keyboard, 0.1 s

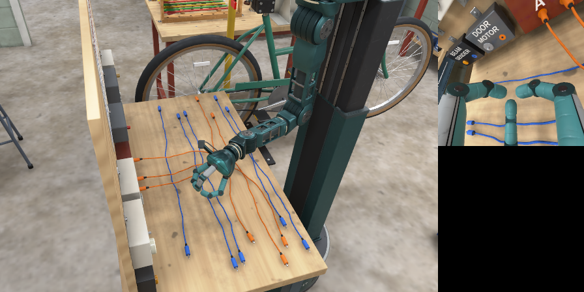R -28 855 752, -63 53 -57, 18 81 55, 17, tips 0 -16 136, 15 8 136, -14 8 137. Base. Camera 938, 3 66 75, 100 -5 0

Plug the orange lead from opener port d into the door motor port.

> d13 s5 q4 x1
